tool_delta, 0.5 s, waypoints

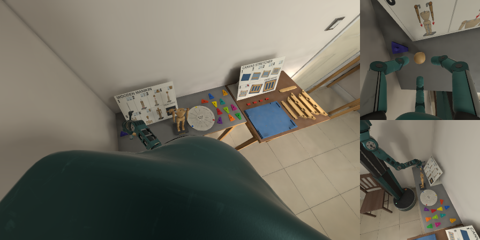R -351 830 321, -22 97 10, 89 24 -38, 56, tips 0 -36 153, 31 18 152, -31 18 152. Base. Head 21 64. Camera 1704, 0 89 45, 100 0 0

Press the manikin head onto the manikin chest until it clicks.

R500499549500500500495t500503499i497498500m503498499 B500500500
